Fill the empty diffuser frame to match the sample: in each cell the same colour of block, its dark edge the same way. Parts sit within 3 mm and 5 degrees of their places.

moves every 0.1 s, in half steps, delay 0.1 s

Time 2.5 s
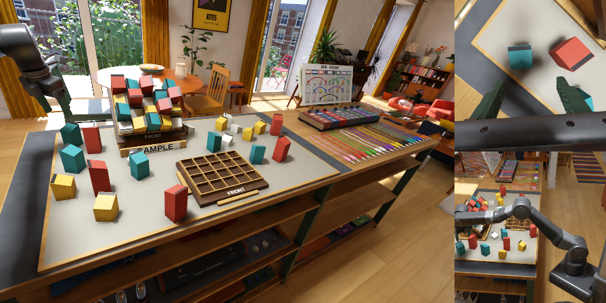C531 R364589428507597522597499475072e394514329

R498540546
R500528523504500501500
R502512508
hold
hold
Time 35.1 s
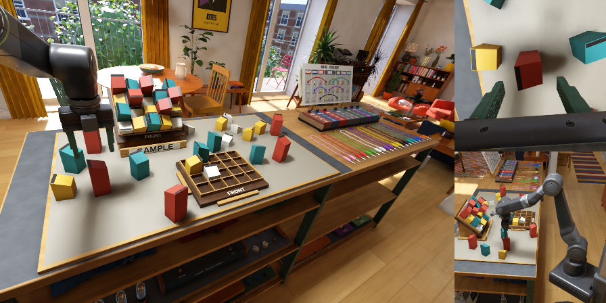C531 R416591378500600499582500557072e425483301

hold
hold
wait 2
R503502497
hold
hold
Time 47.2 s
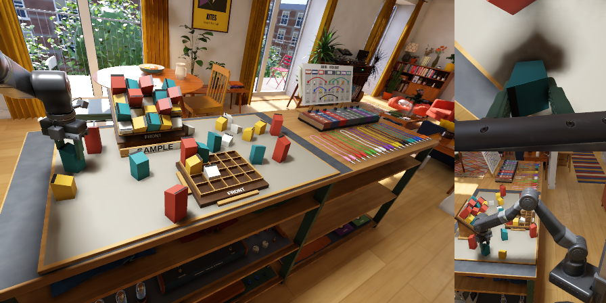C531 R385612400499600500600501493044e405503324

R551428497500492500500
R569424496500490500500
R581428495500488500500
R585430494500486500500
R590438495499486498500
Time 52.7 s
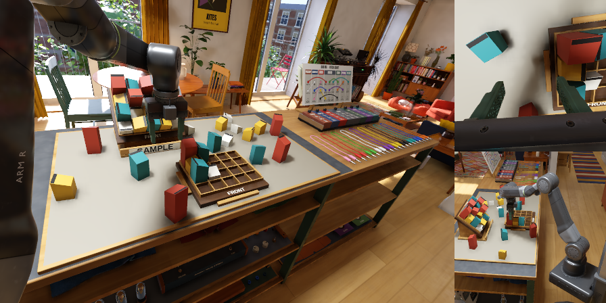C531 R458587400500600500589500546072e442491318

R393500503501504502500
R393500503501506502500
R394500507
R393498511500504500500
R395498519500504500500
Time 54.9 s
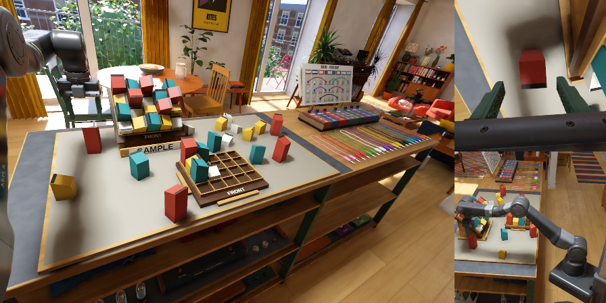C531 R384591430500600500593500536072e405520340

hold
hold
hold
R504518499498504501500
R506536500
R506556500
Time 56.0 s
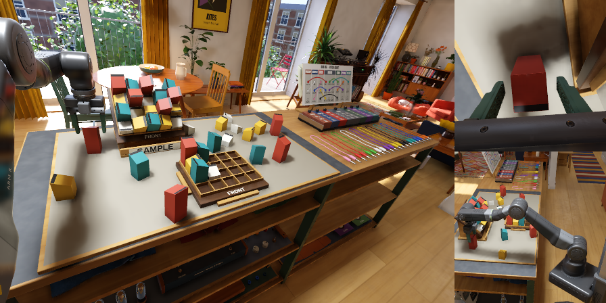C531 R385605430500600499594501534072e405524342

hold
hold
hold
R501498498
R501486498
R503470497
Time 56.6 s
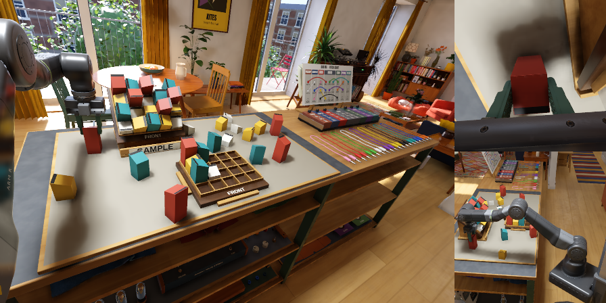C531 R385606430500600499594500534044e405524343

R511448487502496499500
R522430472500492500500
R535416458500486500500
R545416451500480500500
R559432441500474500500
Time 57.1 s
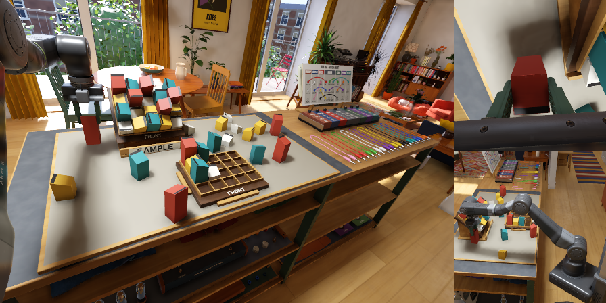C531 R389591425500600500592500539044e408514336

R573450438498468501500
R584462441498464501500
R593466451500460500500
R598470464500456500500
R604470477499454498500
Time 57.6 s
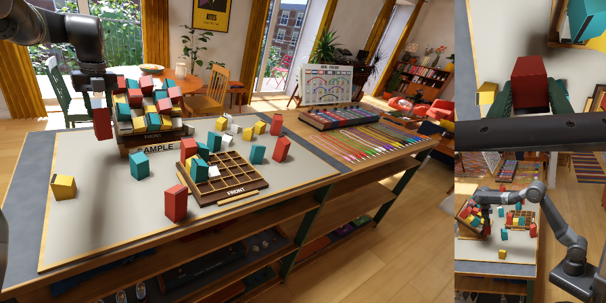C531 R409577410500600500576501566044e420496321

R606472493499454498500
R607474505500454500500
R606474518500454500500
R604474527500454500500
R599476532499456498500
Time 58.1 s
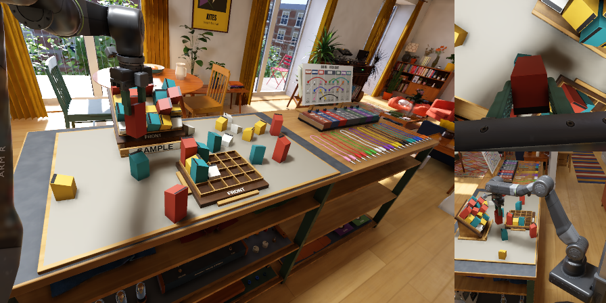C531 R437569410500600499541501591044e432493319

R598478536501456498500
R599486540502456499500
R599494540500454500500
R601500540500454500500
R601504538502456499500
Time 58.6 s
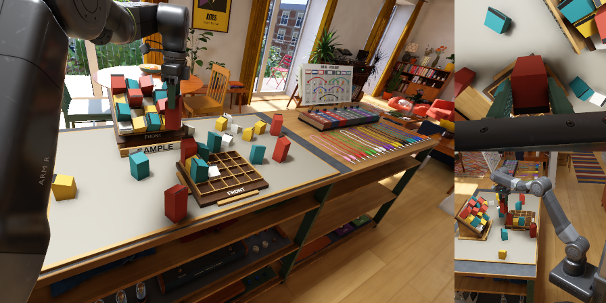C531 R464565420500600499500501600044e444501330

R599512532502456499500
R595524525500456500500
R581546516500462500500
R564562508502470499500
R544558503501480498500
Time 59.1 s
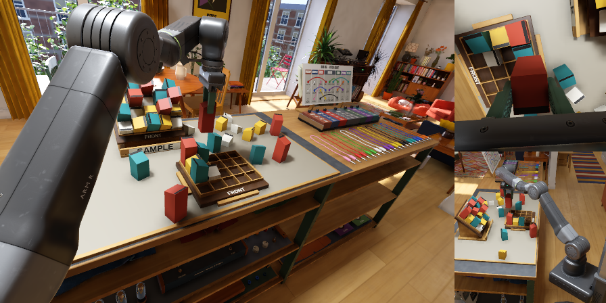C531 R490570428500600499461501592044e457516342

R527544499499488498500
R510524499
R503508497502498499500
hold
hold
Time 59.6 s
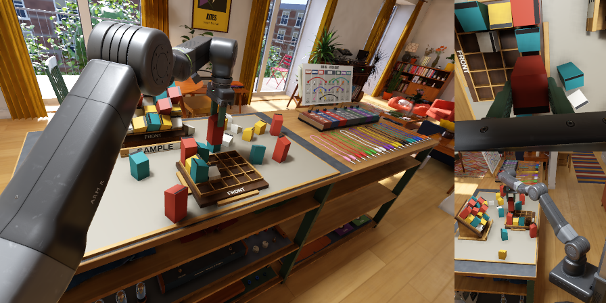C531 R498580429501600500451501587044e460519344

hold
hold
R495500497
R493500498
hold
hold
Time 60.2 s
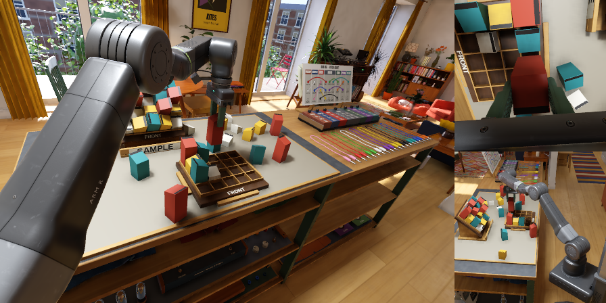C531 R497580429501600500451500587044e460519344

hold
R499516498
R502536499
R502558499499500502500
R499570498
R499562498
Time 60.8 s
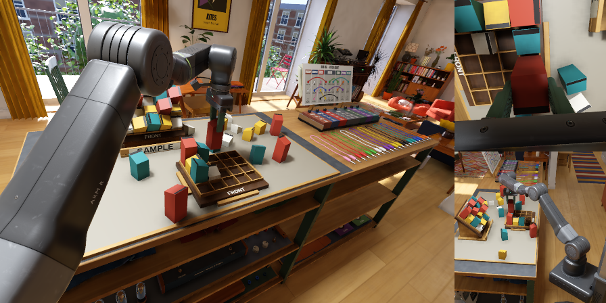C531 R497587429500600500451500587044e461521345

R499542496
R499528496
R498522499
R498522499
R497524497
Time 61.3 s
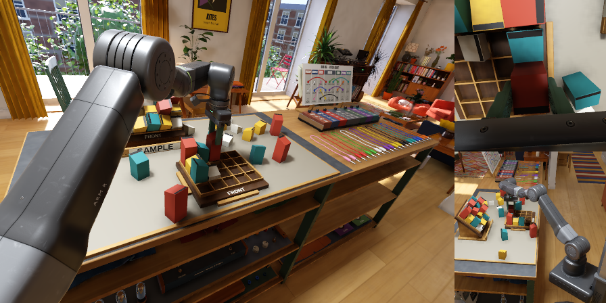C531 R497598430500600500451500587044e461523346

R497516497500500500500
hold
hold
R499502498500500500510
hold
hold
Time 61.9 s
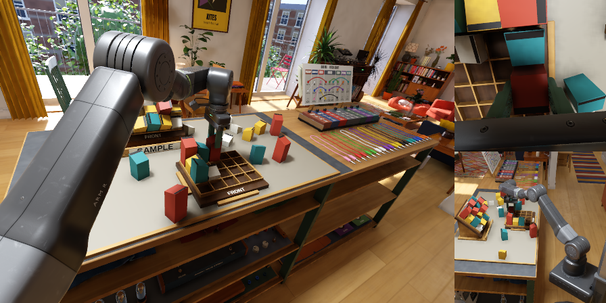C531 R497601429500600500451500587044e461523346

hold
hold
hold
R497490497
R497476497
R498458499500500500518
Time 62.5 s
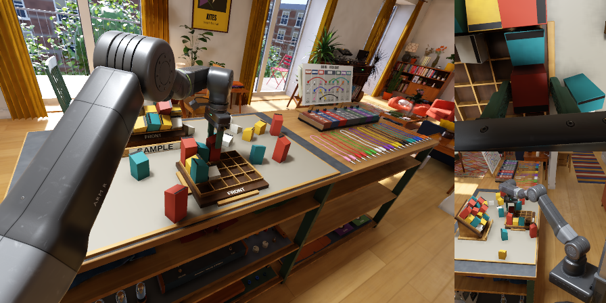C531 R497600429500600500451500587054e461523346

R499446498
R487444491
R467446478
R441460464500502500500
R422478454
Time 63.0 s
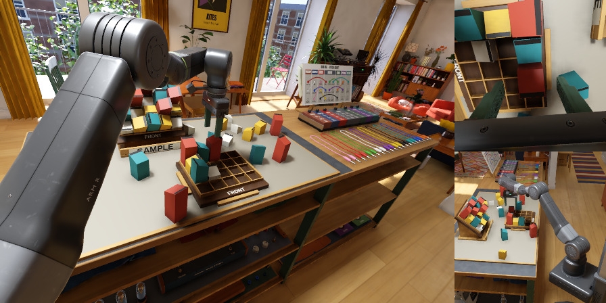C531 R493586427500600500451500587072e459517343

R414492448500504500500
R412498447
R410502447500502500500
R410504447500504500500
R411508445
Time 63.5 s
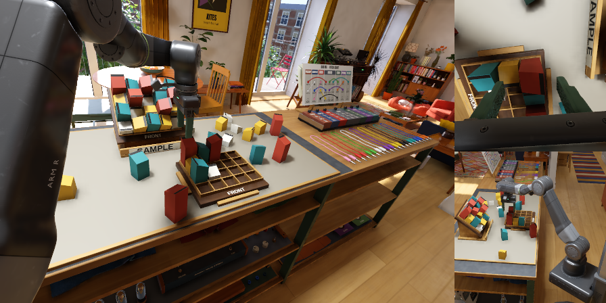C531 R469585413500600500454500589072e447500329

R413512444499502502500
R414514446499504502500
R412516448
R412516447500502500500
R414516446500504500500
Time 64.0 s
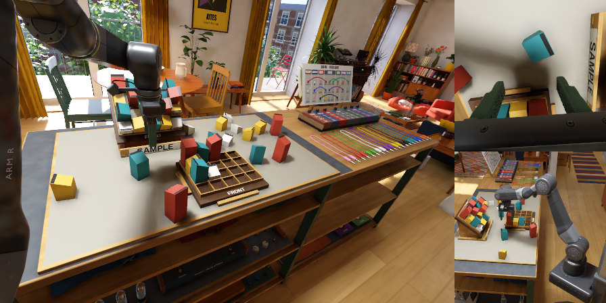C531 R445588399500600500456500590072e436491317

R414516446
R414516446500502500500
R414516446500504500500
R414516448
R414518448499502502500
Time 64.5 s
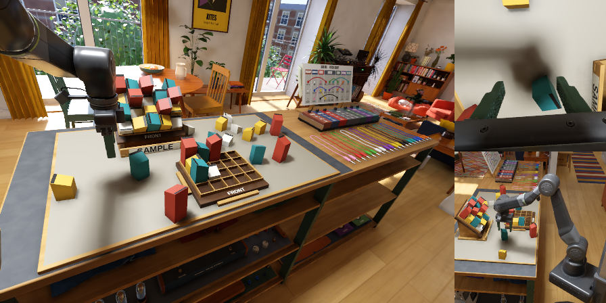C531 R421592385501600500459500591072e427486307

R414520448499502502500
R418522449501504502500
R423526452
R439530462500502500500
R460532473
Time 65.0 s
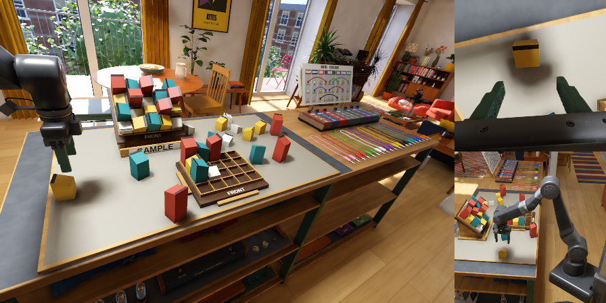C531 R399598373500600500462500592072e418484301

R479526485
R492512492
hold
hold
hold
hold
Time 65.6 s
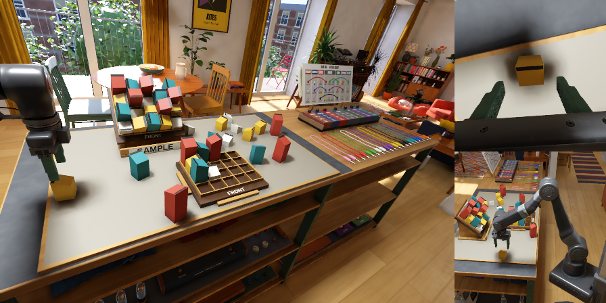C531 R395602370500600500462500592072e415485302

hold
R504502499
R506502498
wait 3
R502516499
R500534500500502500500
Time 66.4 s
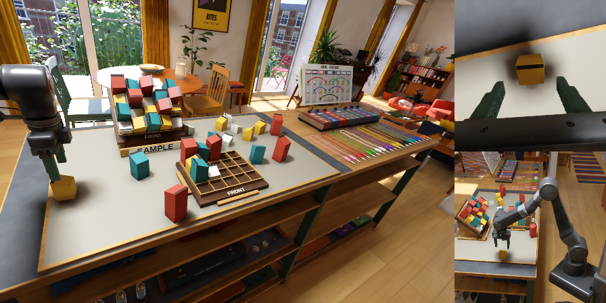C531 R395603370500600500462500592072e415485302

R500554500
R501560498
R501550498
R501532498
R501516498
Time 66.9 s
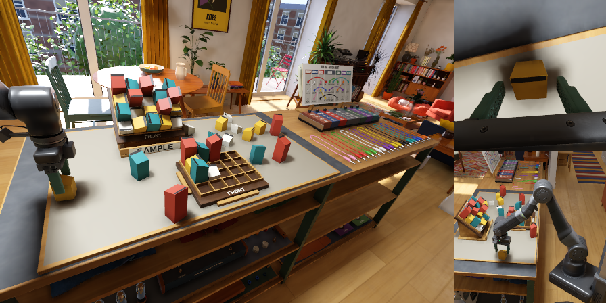C531 R395615370500600499463501593072e411490308

hold
hold
R501500498501500502461
hold
hold
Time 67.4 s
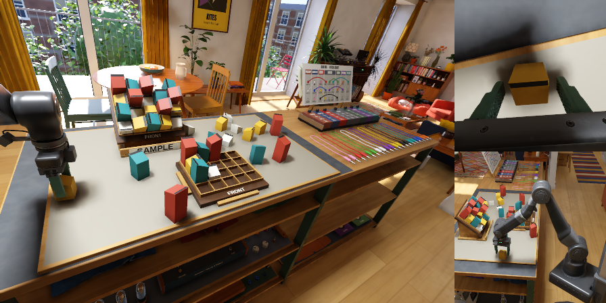C531 R395617370500600500463500593072e411491309

hold
hold
hold
R502498499
R502488499
R506474498
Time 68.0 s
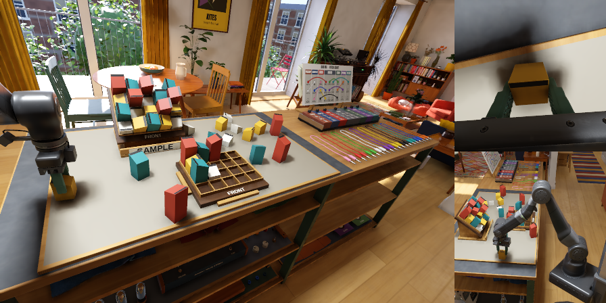C531 R395616370499600500463500593044e411491309

R521452501
R541436508
R564432514500498500500
R579438519
R586442521499498498500
